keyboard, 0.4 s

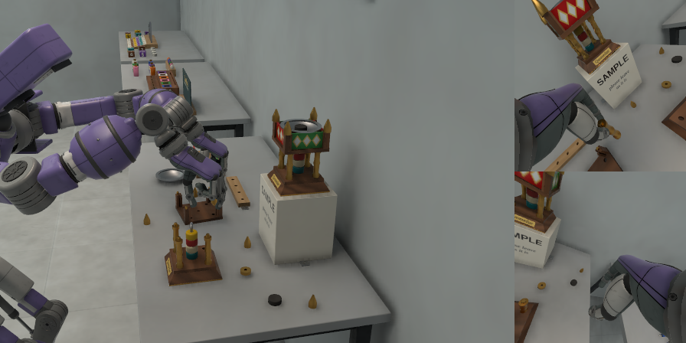R -102 549 1085, 2 100 1, 99 -2 -15, 26, tips 15 19 125, 15 76 126, 6 44 75, -10 41 65. L -110 652 1450, 0 100 0, -100 0 -2, 6, tips 15 -31 124, 16 -60 125, 7 -45 63, -10 -43 56. Base. Camera 833, 1 40 92, 100 -2 0

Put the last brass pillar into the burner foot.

L> a10 f15 s88 e1 x6
